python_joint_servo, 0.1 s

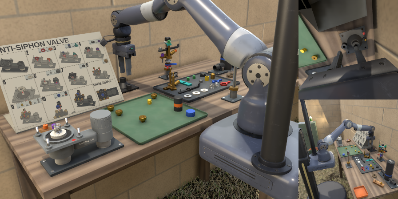R joints -6 62 39 0 79 -84, 688 65 88, -1 -1 -100, 100 0 -1, 40. Torso joints 502. Base. Camera -346 723 443, 74 -56 -37, -62 -79 -4
arm.servo_j([-0.105, 1.079, 0.680, -0.007, 1.387, -1.465])
arm.gripper.move(0.040)
torso.move(0.502)
base.move(0.000, 0.000, 0.000)

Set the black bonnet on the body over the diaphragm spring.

arm.servo_j([-0.104, 1.163, 0.521, -0.007, 1.456, -1.465])
